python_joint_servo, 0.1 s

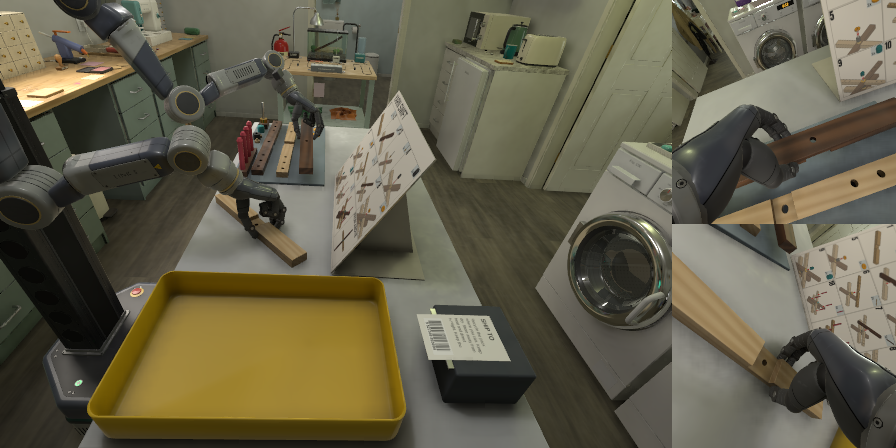R joints -16 12 9 91 10 -66 -42, 500 -108 818, 18 -19 -96, 72 69 0, 36, tips 15 22 124, 24 72 125, 6 72 125, -10 43 56, -22 42 51. L joints 6 38 37 70 13 -82 -30, 566 339 871, 2 -34 -94, -100 -6 0, 34, tips 15 -22 124, 23 -71 125, 6 -71 125, -10 -42 56, -22 -41 51. Torso joints 603. Base. Camera 632 -710 1276, 4 81 -58, 100 0 6
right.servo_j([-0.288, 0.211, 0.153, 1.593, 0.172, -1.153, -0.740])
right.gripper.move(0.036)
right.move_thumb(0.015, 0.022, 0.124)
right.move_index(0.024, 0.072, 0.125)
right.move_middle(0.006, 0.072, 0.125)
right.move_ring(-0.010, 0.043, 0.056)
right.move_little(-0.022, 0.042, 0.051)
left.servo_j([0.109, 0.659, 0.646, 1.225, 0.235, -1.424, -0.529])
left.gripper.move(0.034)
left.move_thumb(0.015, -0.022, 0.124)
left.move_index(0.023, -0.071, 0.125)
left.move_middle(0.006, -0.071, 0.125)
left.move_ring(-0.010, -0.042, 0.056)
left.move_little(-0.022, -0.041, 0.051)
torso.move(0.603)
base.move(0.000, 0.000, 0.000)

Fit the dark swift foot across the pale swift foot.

right.servo_j([-0.287, 0.211, 0.153, 1.594, 0.173, -1.156, -0.740])
right.gripper.move(0.039)
right.move_thumb(0.015, 0.020, 0.124)
right.move_index(0.024, 0.075, 0.125)
right.move_middle(0.006, 0.075, 0.125)
right.move_little(-0.021, 0.042, 0.051)
left.servo_j([0.097, 0.659, 0.642, 1.247, 0.243, -1.451, -0.519])
left.gripper.move(0.019)
left.move_thumb(0.019, -0.059, 0.110)
left.move_index(0.021, -0.050, 0.119)
left.move_middle(0.006, -0.054, 0.119)
left.move_little(-0.021, -0.041, 0.051)
